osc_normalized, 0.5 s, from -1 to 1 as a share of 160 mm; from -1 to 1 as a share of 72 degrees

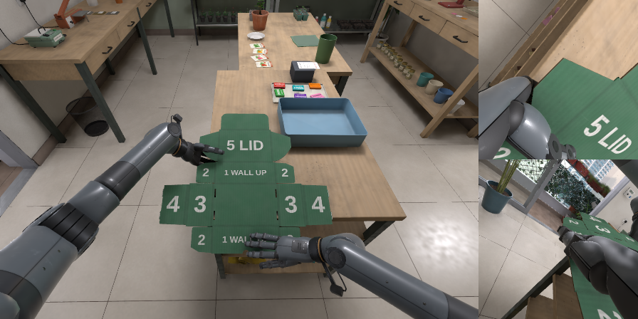R 342 -116 725, 7 24 -97, 24 94 25, 27, tips 58 103 74, 33 140 100, 6 153 102, -22 144 97. L 670 72 844, -3 -99 -17, -35 -14 92, 52, tips 17 -15 124, 27 -82 125, 6 -85 124, -16 -82 121. Base. Head 0 49. Camera 128 0 1439, 66 0 -75, 0 -100 0

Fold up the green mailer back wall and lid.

[-0.008, 0.004, 0.086, 0.000, 0.000, 0.000, 0.44, 0.000, 0.000, 0.000, 0.000, 0.001, -0.001, 0.000, 0.000, 0.000, 0.001, 0.006, -0.003, 0.031, -0.005, -0.030, -0.002, 0.021, -0.004, 0.01, 0.000, 0.005, 0.001, -0.003, 0.021, 0.000, 0.000, 0.021, 0.000, 0.002, 0.024, 0.000, 0.000, 0.000, 0.000, 0.000, 0.000]
